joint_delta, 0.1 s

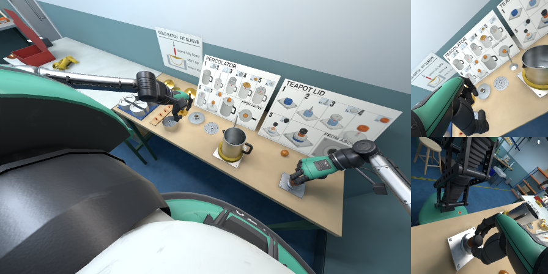R joints 41 38 -51 71 90 -90 -106, 419 -202 869, 0 0 -100, -59 81 0, 23, tips 16 28 124, 24 67 125, 7 66 125, -10 43 56, -22 42 51. L joints 50 98 -73 134 43 -44 58, 373 327 1012, 1 0 -100, -100 0 -1, 20, tips 16 -22 107, 17 -71 107, 6 -44 74, -10 -40 66, -22 -39 60. Torso joints 385. Base. Head 31 54. Camera 70 37 1433, 49 30 -82, 51 -86 -1

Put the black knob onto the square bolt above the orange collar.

R499496499492497503494485t501510497i499495499m500495498r500500500l501499501 L500499500500500499500501t500500500i499500500m500500500l500500500 B500500500
